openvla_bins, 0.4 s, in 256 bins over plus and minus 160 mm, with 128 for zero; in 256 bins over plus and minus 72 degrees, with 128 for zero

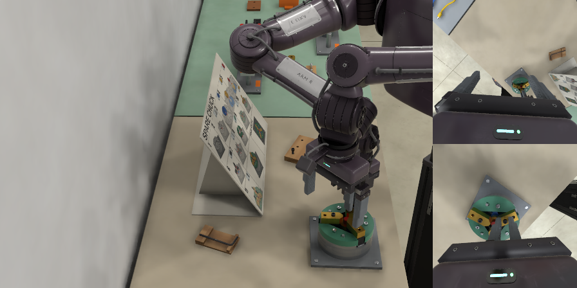R 334 146 1509, 5 79 61, 84 -36 40, 15. L 217 110 1143, 6 79 61, -63 -45 64, 110. Base. Camera 1161, -5 -79 -61

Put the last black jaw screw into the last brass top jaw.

126 119 124 128 127 127 36 128 128 128 128 128 128 255 128 128 128
